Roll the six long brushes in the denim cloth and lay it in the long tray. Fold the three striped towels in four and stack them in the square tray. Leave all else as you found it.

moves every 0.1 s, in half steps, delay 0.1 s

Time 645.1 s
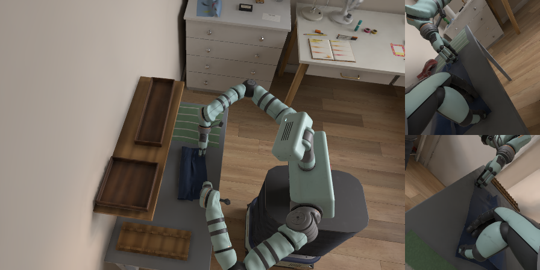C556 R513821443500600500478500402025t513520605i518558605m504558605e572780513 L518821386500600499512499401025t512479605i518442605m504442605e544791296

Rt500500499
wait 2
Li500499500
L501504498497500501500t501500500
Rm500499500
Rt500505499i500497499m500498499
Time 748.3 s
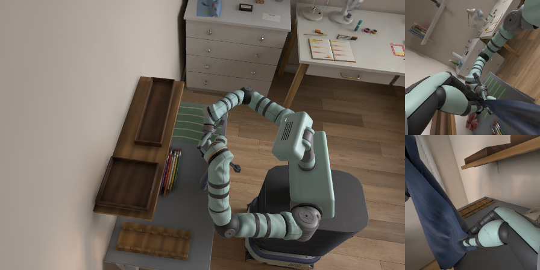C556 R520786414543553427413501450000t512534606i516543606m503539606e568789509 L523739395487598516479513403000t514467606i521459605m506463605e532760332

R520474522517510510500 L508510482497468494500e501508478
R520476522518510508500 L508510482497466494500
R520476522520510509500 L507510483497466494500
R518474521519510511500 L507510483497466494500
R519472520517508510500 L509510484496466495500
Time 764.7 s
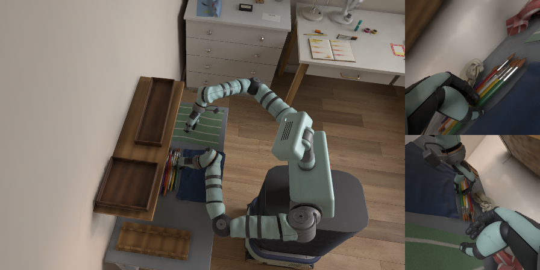C556 R498807465495600495432493427016t513525604i518553605m504554606e578781517 L483821419464593503593536493012t513473604i518448605m503448605e533797342

Lt500496500i500505500m500505500
Lt500496500i499500500m500499500
Lt500496500i500499500m500499500
Lt500496500
Lt500496500
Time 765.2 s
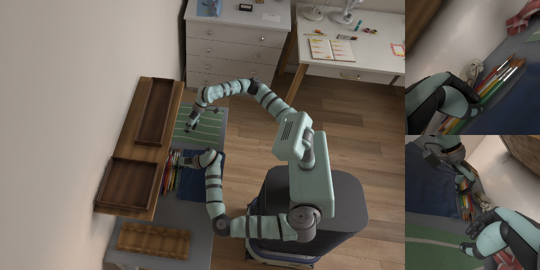C556 R498807465495600495432493427016t513525604i518553605m504554606e578781517 L483821419464593503593536493005t513468604i518450606m503450606e533797342

Lt500499499i500503499m500502499
Lt500496498i499506498m500504498
Lt501495498
hold
hold
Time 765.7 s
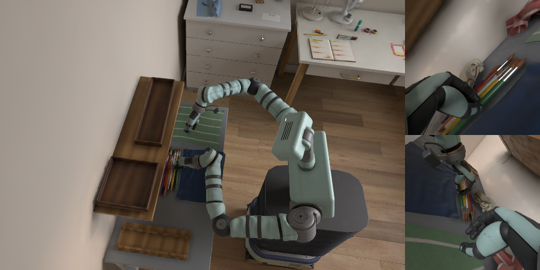C556 R498807465495600495432493427016t513525604i518553605m504554606e578781517 L483821419464593503593536493001t513465604i517452605m503452605e533797342

L501494498499500490500t500498500i500502500m500501500
L501492498497500480500t500501500i501500500m500499500
L499492497498502478500t500502500i500499500
L499492497499502477500t500503500i500497500m500497500
L499492497497500476500t500504500i500497500m500497500
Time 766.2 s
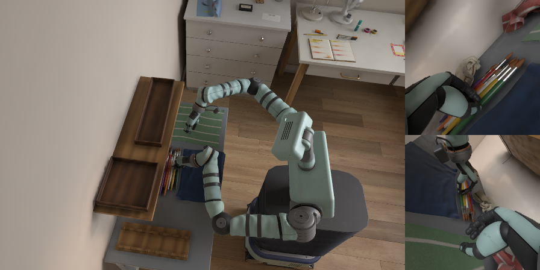C556 R498807465495600495432493427016t513525604i518553605m504554606e578781517 L484820419480598502598520492002t513466604i517452605m503451605e532795344

L501494498497500476500t500506500i500496500m500496500
L501496498499500477500t500506500m500498500
L499498497500500479500t500505501
L499498497500500488500t500504501
hold
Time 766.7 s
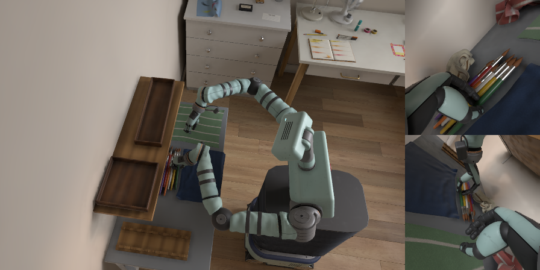C556 R498807465495600495432493427016t513525604i518553605m504554606e578781517 L484820419498600500600502492012t513473604i517448605m503447605e532792347

Lt500501500i500499500
L504496497
hold
L503498495
L502498492
L500498491
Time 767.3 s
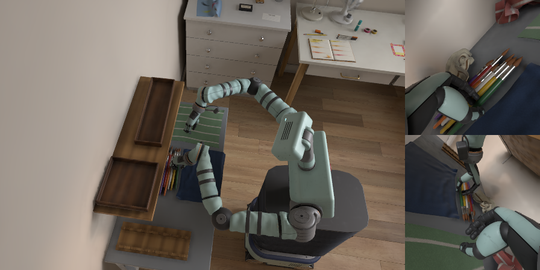C556 R498807465495600495432493427016t513525604i518553605m504554606e578781517 L484820419499600500600501492014t513474604i517447605m503447605e532792347

L500498491
L503496490
L503496490i500500501m500499501
L502498492
L500498491
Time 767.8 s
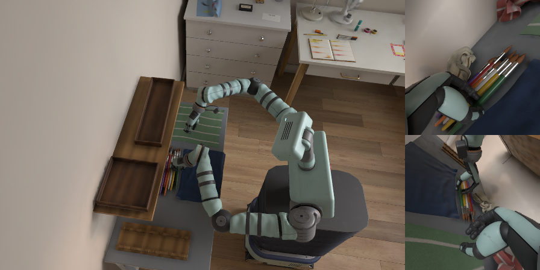C556 R498807465495600495432493427016t513525604i518553605m504554606e578781517 L484820417499600500600502492014t513474604i517447605m503447605e532792345

L500498491
L500498491
L501498489i500500499
L503500490
L502498492
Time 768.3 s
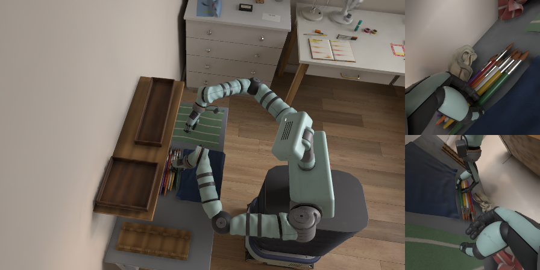C556 R498807465495600495432493427016t513525604i518553605m504554606e578781517 L483820415498600500600502492014t513474604i517447606m503447605e532793343

L500498491
L500498491
L502498492
Lm500498500
L502498497
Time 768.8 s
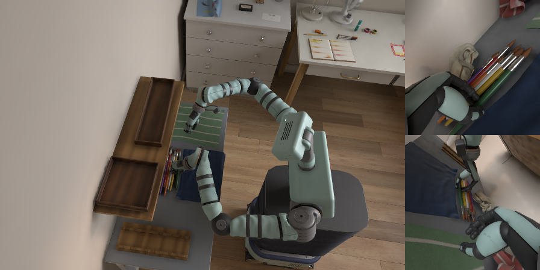C556 R498807465495600495432493427016t513525604i518553605m504554606e578781517 L483821413498600500600502492014t513474604i518447605m503448605e532793342

L502498497
hold
Lm500498501
hold
hold
Lm500498501
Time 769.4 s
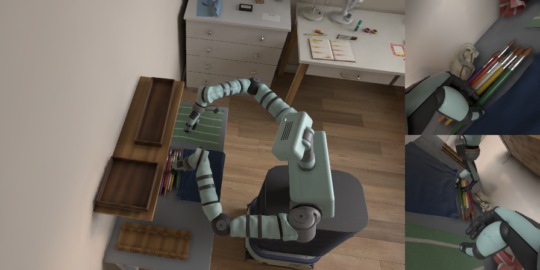C556 R498807465495600495432493427016t513525604i518553605m504554606e578781517 L483821413498600500600502492014t513474604i518447605m503447605e532793342

L504500497
hold
L504500497m500498501
hold
hold
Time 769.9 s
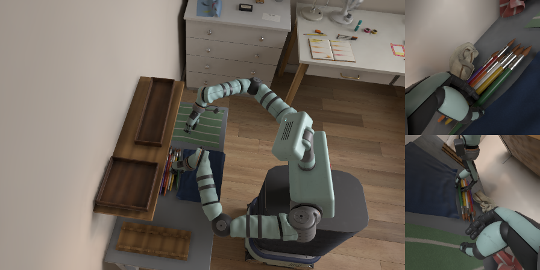C556 R498807465495600495432493427016t513525604i518553605m504554606e578781517 L484821413498600500600502492015t513474604i518447605m504447605e532793341

Lt500498500i500498501m500501501
Lt500496500m500504500
Lt500496500m500502500
Lt500496500m500499500
Lt500496500i500499500
Lt500496500
Lt500496500
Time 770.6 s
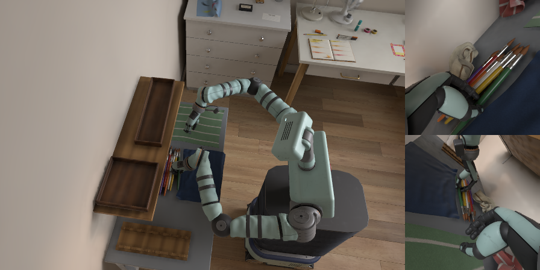C556 R498807465495600495432493427016t513525604i518553605m504554606e578781517 L484821413498600500600502492010t513470604i517446606m504448605e532794341

Lt500498499i500503499m500501499
Lt500495498i500506499m500503499
hold
hold
Lt500495498
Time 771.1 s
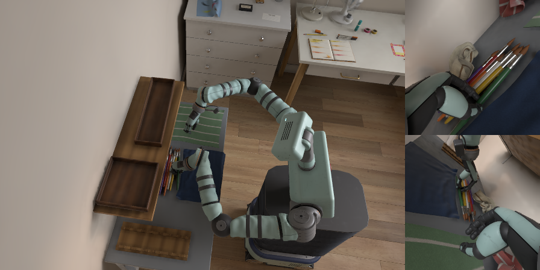C556 R498807465495600495432493427016t513525604i518553605m504554606e578781517 L483821413499600500600501492006t513467604i518448605m504449605e532794341

hold
hold
L504488497
L507480495
L518480492499502502500
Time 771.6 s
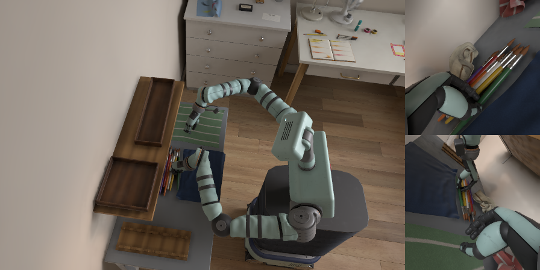C556 R498807465495600495432493427016t513525604i518553605m504554606e578781517 L484820413499600500600501492003t513465603i518449605m504450605e532793341

L529484489500506504500t500498499i500502499m500501499
L533488486502508505500t500505502i500500501m500501501
L522492489t500502502i500502501m500503501
hold
Lt500499501i500505500m500505500
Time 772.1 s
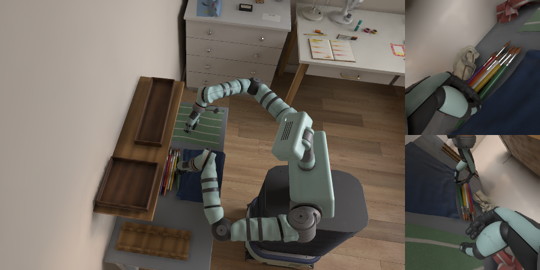C556 R498807465495600495432493427016t513525604i518553605m504554606e578781517 L489817411495600501599505488001t513465603i518451605m504451605e532793337

L501496498500500500500t500500501i500503500m500501500
L497496496501498503500t500509500i500494500m500494500
L491496495500494504500t500509500
L486498497500490504500m500494500
L483498497502488505500
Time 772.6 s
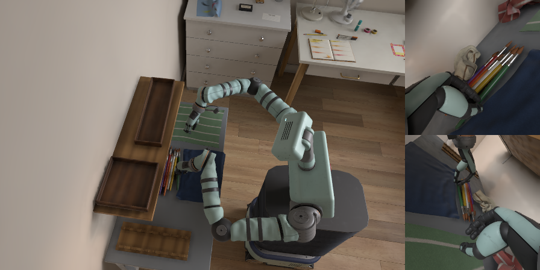C556 R498807465495600495432493427016t513525604i518553605m504554606e578781517 L488817411494600501599506490007t513470605i518451605m504450605e532793337

L484498496502490505500
L486496497499492506500
L490496497500494504500
hold
L502500497
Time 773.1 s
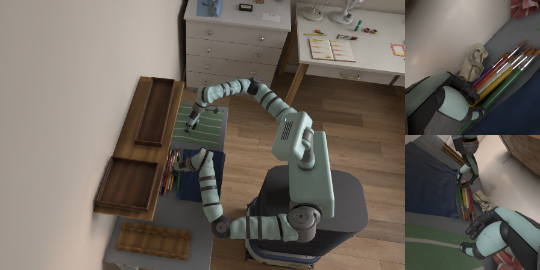C556 R498807465495600495432493427016t513525604i518553605m504554606e578781517 L483817410489599500599511498014t513474605i518448606m504448605e532793339

L504506497
L503508499
L503510499
L504510497
L504510497
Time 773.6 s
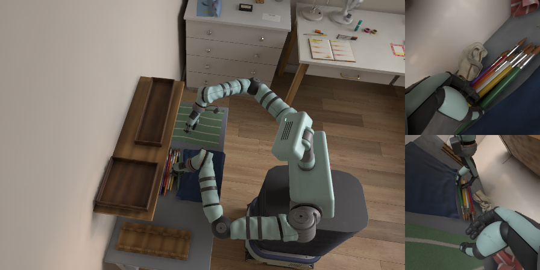C556 R498807465495600495432493427016t513525604i518553605m504554606e578781517 L483820410489599500599511498014t513474605i518448606m504448605e532794339

L502506497
hold
hold
Lt500499500i500502500m500501500
Lt500495500i500506500m500505500
hold
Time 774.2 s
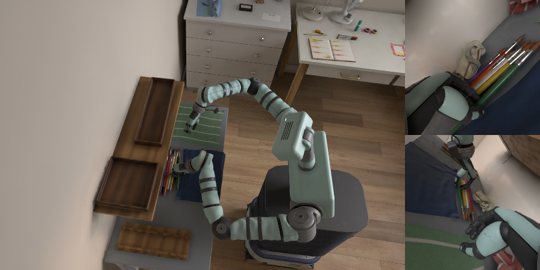C556 R498807465495600495432493427016t513525604i518553605m504554606e578781517 L483821410489599500599511498013t513474604i518448606m504448605e532795339

Lt500495500i500506500m500505500
Lt500498499i500503499m500501499
Lt500493498i500507498m500503499
Lt501488496i499509496m500505498
Li499509497
hold
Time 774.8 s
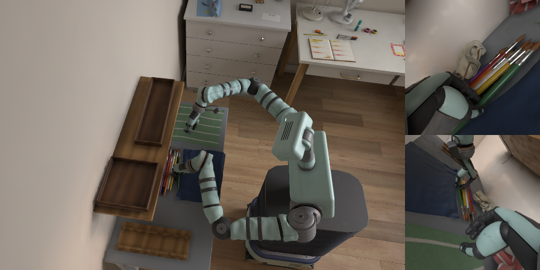C556 R498807465495600495432493427016t513525604i518553605m504554606e578781517 L483821410489599500599511498006t513471605i518452606m503452605e532795339

hold
L503488499
L504478497
L513476493500502500500t500492498i500506498m500502499
L525480489500506500500
L533486486500508500500
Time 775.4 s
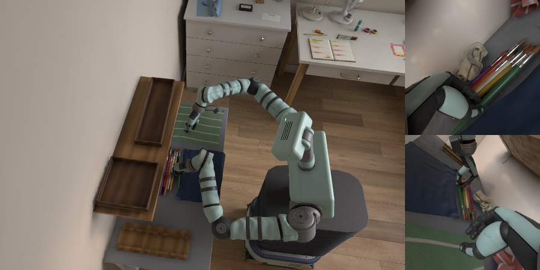C556 R498807465495600495432493427016t513525604i518553605m504554606e578781517 L484818410489599500599511498004t513470604i517453606m503453605e532794338

L536490485500508500500
L536494485500508500500m500502499
L536496485500510500500t501495499i500504499
L534496484501508498500t500499501i500502501m500503501
L524496490t500499501
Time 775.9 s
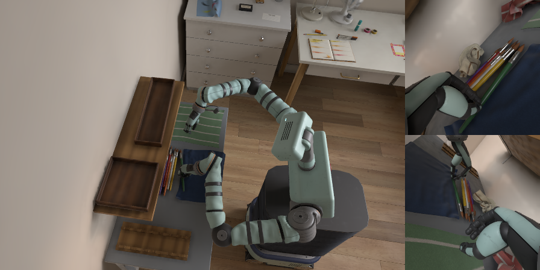C556 R498807465495600495432493427016t513525604i518553605m504554606e578781517 L493817406489599501599511489000t513465603i517457605m503455604e532795332

Lt501500500i500501500m500499501
L503498499t501494498i500506498m500501499
Lt501489496i499508497m500502498
hold
L501496503500496500500t501493498i499505498m500501500
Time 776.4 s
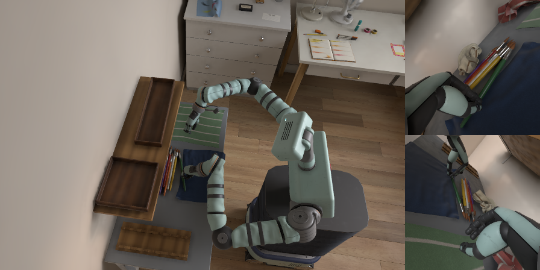C556 R498807465495600495432493427016t513525604i518553605m504554606e578781517 L496817406490599502599510488000t512464604i518458605m503457604e532795330

L494496510499492497500t501502500i500497500m500495501
L489496517500488496500t501509500i500490500m500490501
L487496523501486494500t501511501i500487501m500490501
L487496523501486494500i500492500
L487496520501486494500
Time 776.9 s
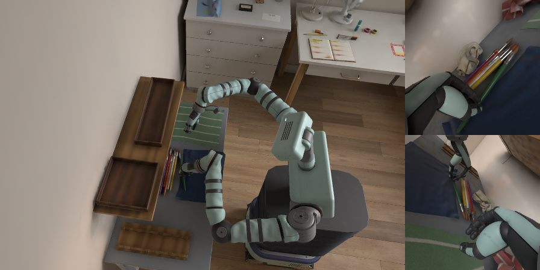C556 R498807465495600495432493427016t513525604i518553605m504554606e578781517 L493817410494600501600506497011t512471604i517448606m503448605e532793338

L488498521501484494500t500502500
L487498523501484494500
L487496523499486493500
L488498521498486495500
L489504517499490497500
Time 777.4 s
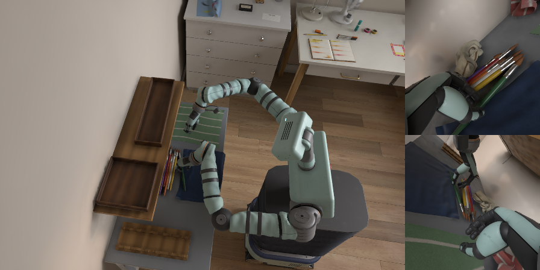C556 R498807465495600495432493427016t513525604i518553605m504554606e578781517 L489817416500600500599500510015t513475605i518447606m503447606e532790347

L491512511501494498500
L497518505502498501500
L502518501
L503510499
hold
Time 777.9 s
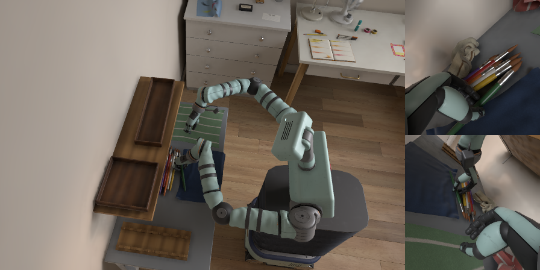C556 R498807465495600495432493427016t513525604i518553605m504554606e578781517 L487821419502600500599498516015t513475605i518447606m503447606e533791352

L502498497
hold
Lt500498500i500502500m500502500
Lt500494500i500505500m500506500
Li500506500
Lt500494500i500506500m500506500
Lt500497499i500502499m500502499
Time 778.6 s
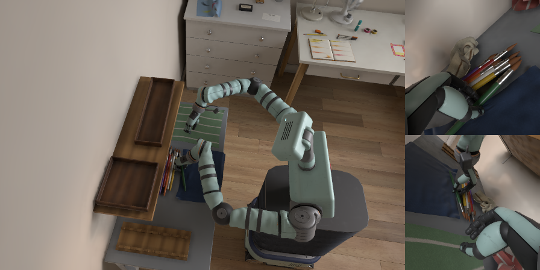C556 R498807465495600495432493427016t513525604i518553605m504554606e578781517 L487822419501600500599498515009t513472605i518450606m503451606e533791352

Lt501492497i500506498m501504498
Lt501489497i500507498m501505498
hold
hold
hold
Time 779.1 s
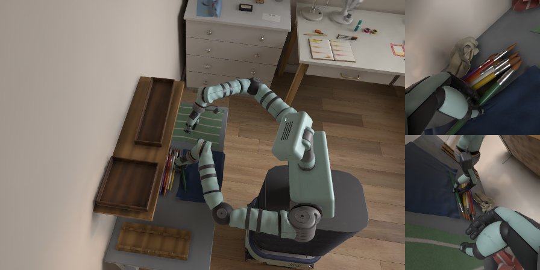C556 R498807465495600495432493427016t513525604i518553605m504554606e578781517 L487822419502600500599498515007t513472605i518452606m504452606e533791352

hold
L504496497
L504492497
L501490498
L501488498
L504488497
L504490497
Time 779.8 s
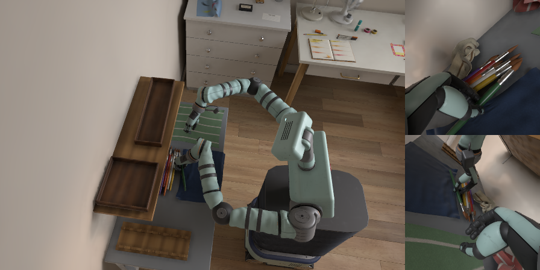C556 R498807465495600495432493427016t513525604i518553605m504554606e578781517 L487820419501600500599499515007t513471605i518452606m504452606e533791352

hold
hold
L504496497
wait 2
L511492497500502500500
L519488495500504500500
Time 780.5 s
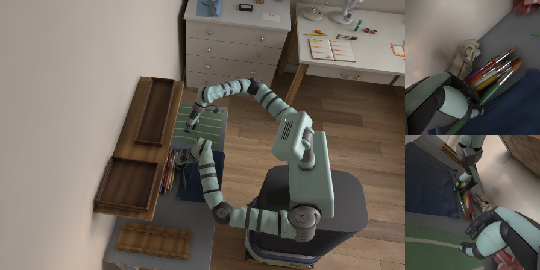C556 R498807465495600495432493427016t513525604i518553605m504554606e578781517 L487819419501600500599498515007t513471605i518452606m504452606e532790352

L525490491500508500500
L531494490500512500500
L533496486499514502500
L534496489501514503500
L534496489500514500500
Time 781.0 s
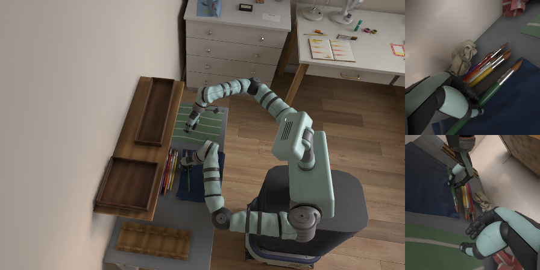C556 R498807465495600495432493427016t513525604i518553605m504554606e578781517 L494818417500600500600500505007t513471605i518452606m504452606e532791347

L534496489500514500500
L532498488500512500500
L533498491500508500500
L533498491500508500500
L533500491500508500500
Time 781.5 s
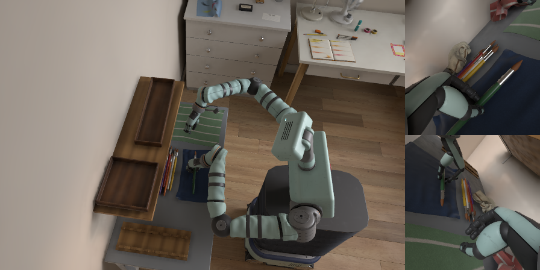C556 R498807465495600495432493427016t513525604i518553605m504554606e578781517 L503818415499600500600501494007t513471605i518452606m504452606e532793341

L533500491499508497500
L532502492499508497500
L526506494
L519510495
L511506497
